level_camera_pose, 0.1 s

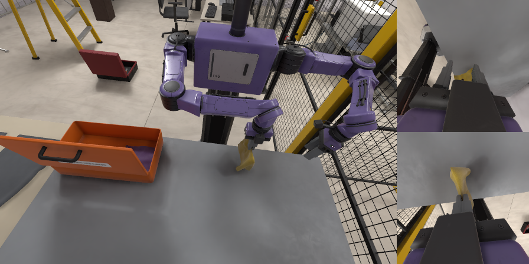R 255 634 436, 0 100 -1, -100 0 10, 4. L 492 625 410, -30 95 4, -45 -11 -89, 48. Base. Camera 1657, 4 78 62, 100 -4 0
R564659359500600499400500510004 L623656352470595504455489411048 B500500500

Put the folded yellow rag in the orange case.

R564656359500600500400500509005
